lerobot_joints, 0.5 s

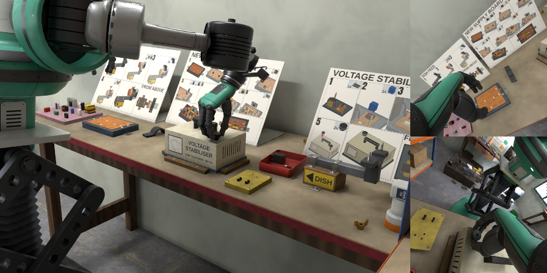R joints 86 44 -91 76 112 -103 -130, 459 -235 832, 0 0 -100, -96 29 0, 22, tips 14 26 124, 24 63 126, 7 63 126, -10 40 66, -21 39 59. L joints 83 81 -73 135 59 -72 57, 449 245 953, -1 0 -100, -100 1 1, 43, tips 15 -18 124, 24 -76 126, 6 -76 125, -10 -40 66, -22 -39 60. Torso joints 226. Base. Camera -419 -915 1192, 73 60 -32, 64 -77 1
{"right_j1.pos": 86.4, "right_j2.pos": 43.6, "right_j3.pos": -91.2, "right_j4.pos": 76.0, "right_j5.pos": 111.9, "right_j6.pos": -103.0, "right_j7.pos": -129.7, "right_grip.pos": 23, "right_thumb_x.pos": 14.4, "right_thumb_y.pos": 26.3, "right_thumb_z.pos": 124.0, "right_index_x.pos": 23.8, "right_index_y.pos": 63.3, "right_index_z.pos": 126.0, "right_middle_x.pos": 6.6, "right_middle_y.pos": 62.7, "right_middle_z.pos": 126.0, "right_ring_x.pos": -9.8, "right_ring_y.pos": 40.1, "right_ring_z.pos": 65.8, "right_little_x.pos": -21.4, "right_little_y.pos": 39.1, "right_little_z.pos": 59.2, "left_j1.pos": 82.9, "left_j2.pos": 80.9, "left_j3.pos": -72.8, "left_j4.pos": 134.6, "left_j5.pos": 59.3, "left_j6.pos": -71.5, "left_j7.pos": 57.2, "left_grip.pos": 45, "left_thumb_x.pos": 14.9, "left_thumb_y.pos": -17.7, "left_thumb_z.pos": 124.5, "left_index_x.pos": 24.0, "left_index_y.pos": -76.1, "left_index_z.pos": 125.6, "left_middle_x.pos": 6.0, "left_middle_y.pos": -75.9, "left_middle_z.pos": 125.3, "left_ring_x.pos": -9.9, "left_ring_y.pos": -39.8, "left_ring_z.pos": 65.8, "left_little_x.pos": -21.6, "left_little_y.pos": -38.7, "left_little_z.pos": 59.5, "t1.pos": 226.1, "forward.pos": 0.0, "left.pos": 0.0, "turn_left.pos": 0.0}

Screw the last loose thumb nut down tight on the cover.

{"right_j1.pos": 81.9, "right_j2.pos": 62.0, "right_j3.pos": -87.5, "right_j4.pos": 90.9, "right_j5.pos": 120.2, "right_j6.pos": -72.1, "right_j7.pos": -86.5, "right_grip.pos": 3, "right_thumb_x.pos": 17.0, "right_thumb_y.pos": 44.3, "right_thumb_z.pos": 120.2, "right_index_x.pos": 23.0, "right_index_y.pos": 55.5, "right_index_z.pos": 123.7, "right_middle_x.pos": 5.7, "right_middle_y.pos": 56.0, "right_middle_z.pos": 122.3, "right_ring_x.pos": -9.8, "right_ring_y.pos": 40.1, "right_ring_z.pos": 61.0, "right_little_x.pos": -20.9, "right_little_y.pos": 39.1, "right_little_z.pos": 56.2, "left_j1.pos": 83.0, "left_j2.pos": 80.9, "left_j3.pos": -72.7, "left_j4.pos": 134.6, "left_j5.pos": 59.5, "left_j6.pos": -71.6, "left_j7.pos": 57.2, "left_grip.pos": 45, "left_thumb_x.pos": 15.0, "left_thumb_y.pos": -18.7, "left_thumb_z.pos": 124.5, "left_index_x.pos": 23.9, "left_index_y.pos": -75.9, "left_index_z.pos": 125.5, "left_middle_x.pos": 6.0, "left_middle_y.pos": -76.0, "left_middle_z.pos": 125.3, "left_ring_x.pos": -9.9, "left_ring_y.pos": -39.5, "left_ring_z.pos": 65.6, "left_little_x.pos": -21.4, "left_little_y.pos": -38.9, "left_little_z.pos": 58.9, "t1.pos": 225.2, "forward.pos": 0.0, "left.pos": 0.0, "turn_left.pos": 0.0}
